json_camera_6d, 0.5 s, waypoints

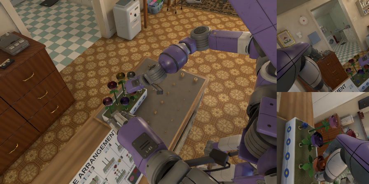R -34 -4 973, -10 19 98, -96 24 -15, 24, tips 15 19 124, 15 72 126, 6 43 71, -10 40 64. L -8 102 440, -17 22 96, 63 77 -6, 96, tips 15 12 123, 21 -106 124, 4 -106 125, -13 -107 122. Base. Camera 909, -7 -62 -78
{"right": {"position": [-0.034, -0.004, 0.973], "rotation": [0.267, 0.950, -0.160, -0.958, 0.244, -0.150], "gripper": 0.024, "thumb": [0.015, 0.019, 0.124], "index": [0.015, 0.072, 0.126], "middle": [0.006, 0.043, 0.071], "ring": [-0.010, 0.040, 0.064]}, "left": {"position": [-0.008, 0.102, 0.440], "rotation": [0.758, -0.593, 0.271, 0.629, 0.775, -0.062], "gripper": 0.096, "thumb": [0.015, 0.012, 0.123], "index": [0.021, -0.106, 0.124], "middle": [0.004, -0.106, 0.125], "ring": [-0.013, -0.107, 0.122]}, "base": [0.000, 0.000, 0.000]}

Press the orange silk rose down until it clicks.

{"right": {"position": [-0.034, -0.006, 0.971], "rotation": [0.267, 0.950, -0.160, -0.958, 0.244, -0.150], "gripper": 0.030, "thumb": [0.015, 0.015, 0.124], "index": [0.015, 0.076, 0.126], "middle": [0.006, 0.043, 0.071], "ring": [-0.010, 0.040, 0.064]}, "left": {"position": [-0.008, 0.103, 0.440], "rotation": [0.758, -0.593, 0.271, 0.629, 0.775, -0.062], "gripper": 0.096, "thumb": [0.015, 0.012, 0.123], "index": [0.021, -0.106, 0.124], "middle": [0.004, -0.106, 0.125], "ring": [-0.013, -0.107, 0.122]}, "base": [0.000, 0.000, 0.000]}
